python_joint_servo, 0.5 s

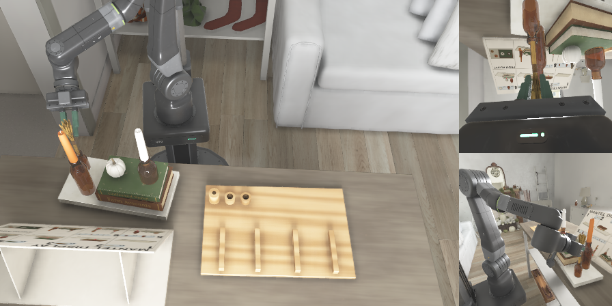R joints 60 6 96 63 60 -89, 390 -292 205, 87 3 -50, -4 100 -2, 17. Torso joints 519. Base. Camera 1216 51 1204, -57 9 -81, 12 99 2
arm.servo_j([1.049, 0.111, 1.678, 1.092, 1.040, -1.547])
arm.gripper.move(0.017)
torso.move(0.519)
base.move(0.000, 0.000, 0.000)

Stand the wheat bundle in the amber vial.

arm.servo_j([1.059, 0.153, 1.716, 1.134, 1.018, -1.627])
arm.gripper.move(0.015)
